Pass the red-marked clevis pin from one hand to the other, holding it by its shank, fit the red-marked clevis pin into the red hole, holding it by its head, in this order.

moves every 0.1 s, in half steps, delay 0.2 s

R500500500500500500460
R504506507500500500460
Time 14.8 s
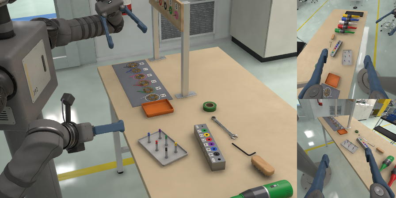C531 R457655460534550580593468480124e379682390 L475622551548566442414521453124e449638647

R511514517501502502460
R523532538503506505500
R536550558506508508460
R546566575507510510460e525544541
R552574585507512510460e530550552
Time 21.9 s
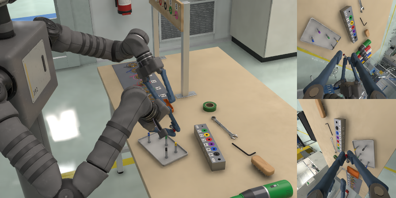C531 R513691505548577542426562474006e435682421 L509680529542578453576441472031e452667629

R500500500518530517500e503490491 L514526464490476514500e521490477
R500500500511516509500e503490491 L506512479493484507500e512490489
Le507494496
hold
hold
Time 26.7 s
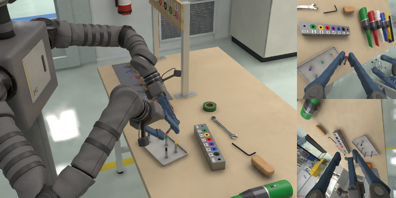C531 R508680488548576543414550508040e430668402 L514692514542579455479460411011e465646624

L545508513499542477500
L564512520488538479500
L577514525481536479500
L584514528476534478500
L587514529473532477500
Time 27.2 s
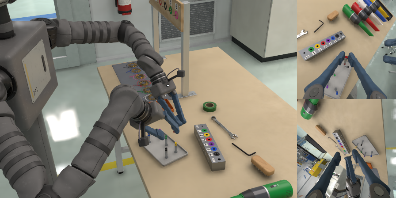C531 R508680488548576543414550508040e430668402 L520693516540574446439478424011e463643629

L589514532472530476500
L588516530474528472500
L581520528476528468500
L559528520482528466500
L538534513490526463500
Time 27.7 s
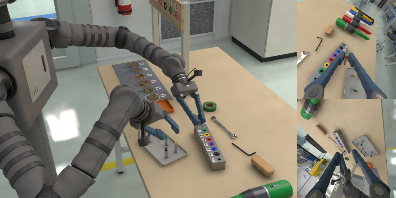C531 R508680488548576543414550508040e430668402 L539696522534556424418478447011e459652631

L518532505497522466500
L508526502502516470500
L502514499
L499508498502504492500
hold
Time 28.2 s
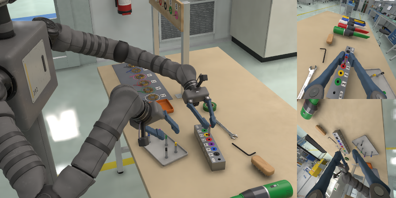C531 R508680488548576543414550508040e430668402 L548703525531541414407496465011e457665624

L500500500
hold
hold
L500502500503500501500
L500504500509500503500
L499506498516500506500
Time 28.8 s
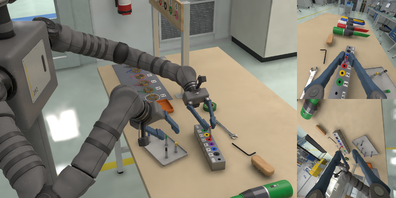C531 R508680488548576543414550508040e430668402 L548704525531541414406500466011e457666623

L499506498523500509500
L498506501522500507500
L498504501518500505500
L499504503509500503500
L500502500
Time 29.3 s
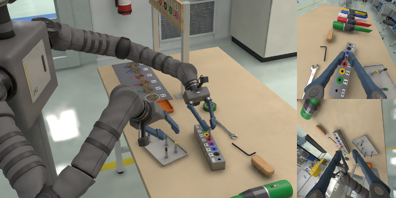C531 R508680488548576543414550508040e430668402 L548705525529553420406500466011e460660623

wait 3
L500500500
L500502500
L500504500
L500508500501500502500
L500510500
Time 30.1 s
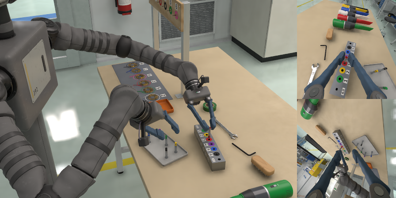C531 R508680488548576543414550508040e430668402 L548705525528555422406500466011e461658623

L500512500
L500514500
L500516500
L500520500
L500522500
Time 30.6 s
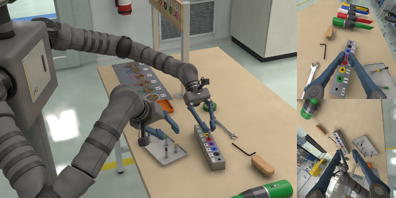C531 R508680488548576543414550508040e430668402 L548708525528556422406499466011e461659622

L500524500
L500524500
L500522500
L500518500
L500512500
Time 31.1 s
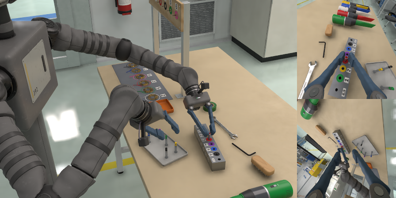C531 R508680488548576543414550508040e430668402 L548712525528556422406499466011e461662621

L500508500
hold
hold
hold
L500502500500500500525
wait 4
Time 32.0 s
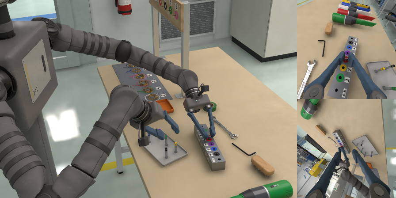C531 R508680488548576543414550508040e430668402 L548715525528556422406499466011e460663620

hold
L500498500
L499492503
L497484509
L493468519
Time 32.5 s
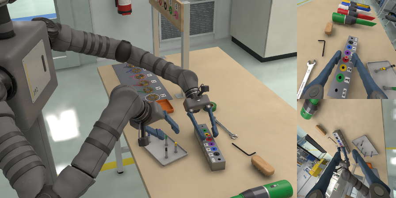C531 R508680488548576543414550508040e430668402 L548715525528556422406499466037e460663620

L489452527
L487434538
L485422542
L484418544
L483420543
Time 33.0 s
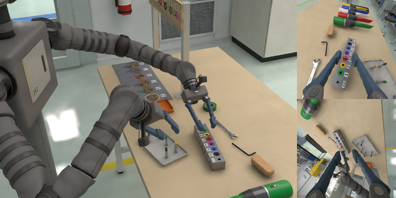C531 R508680488548576543414550508040e430668402 L546705530528556422406500466037e459659626

L487436535
L491454526
L496476512
hold
hold
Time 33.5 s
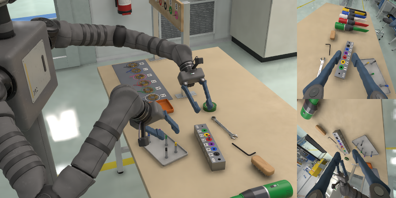C531 R508680488548576543414550508040e430668402 L543691538528556422406499466037e456651636

hold
L500500500
hold
hold
hold
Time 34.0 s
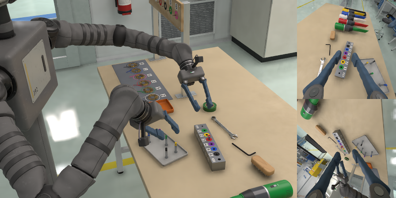C531 R508680488548576543414550508040e430668402 L543690538528556422406499466037e456650636

hold
hold
hold
hold
hold
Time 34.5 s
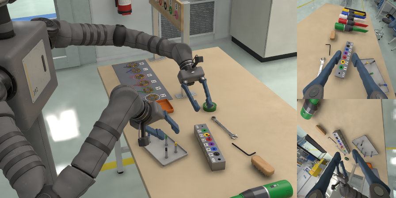C531 R508680488548576543414550508040e430668402 L543690538528556422406499466037e456650636

done
